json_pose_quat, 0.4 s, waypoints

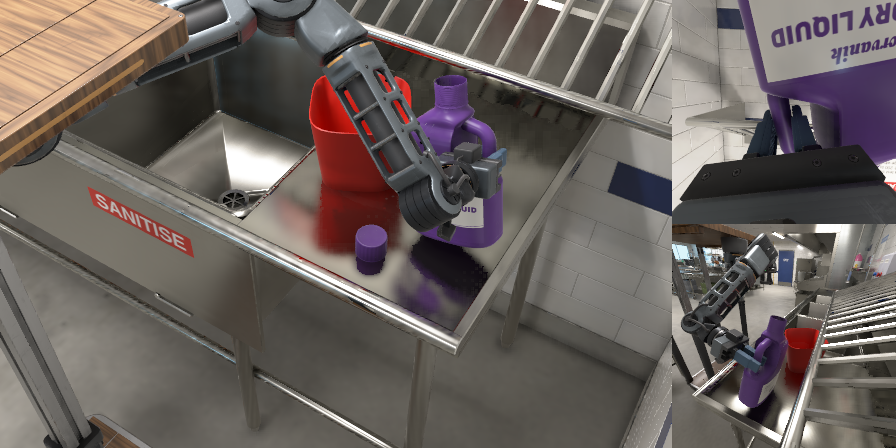R 785 -518 1080, 95 -3 -30, -4 97 -22, 24. Camera -140 -819 1891, 58 38 -72, 54 -84 -1
{"arm": {"position": [0.785, -0.518, 1.080], "rotation": [0.585, -0.084, 0.803, -0.079], "gripper": 0.024}}

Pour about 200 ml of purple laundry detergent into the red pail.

{"arm": {"position": [0.778, -0.518, 1.060], "rotation": [0.604, -0.011, 0.797, -0.014], "gripper": 0.001}}
